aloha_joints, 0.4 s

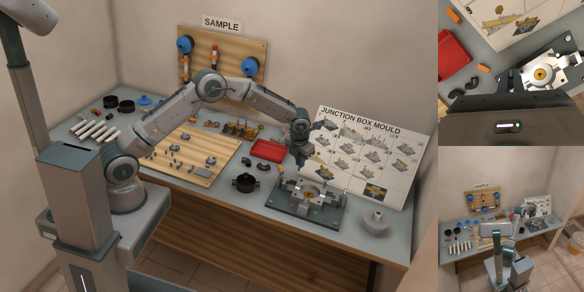R joints 43 51 -21 72 28 49 -37, 466 -548 961, 20 -14 -97, -57 -82 0, 9. Torso joints 556. Base. Camera -752 -588 1868, 78 24 -58, 32 -95 4
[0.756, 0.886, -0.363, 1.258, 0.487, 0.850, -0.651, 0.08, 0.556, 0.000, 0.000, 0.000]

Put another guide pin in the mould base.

[0.802, 0.917, -0.363, 1.253, 0.498, 0.824, -0.666, 0.00, 0.556, 0.000, 0.000, 0.000]
